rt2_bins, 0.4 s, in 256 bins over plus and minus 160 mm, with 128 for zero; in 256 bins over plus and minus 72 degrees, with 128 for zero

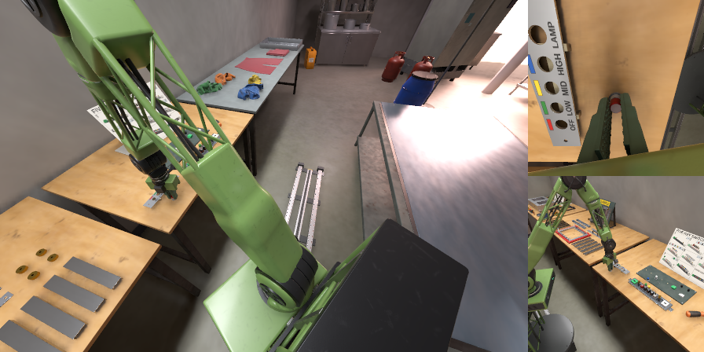R 632 127 8, 0 0 -100, -71 -71 0, 15. Base. Camera -1 141 676, 50 -46 -74, -68 -74 0

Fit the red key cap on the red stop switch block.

0 154 96 151 128 128 123 233 128 128 128
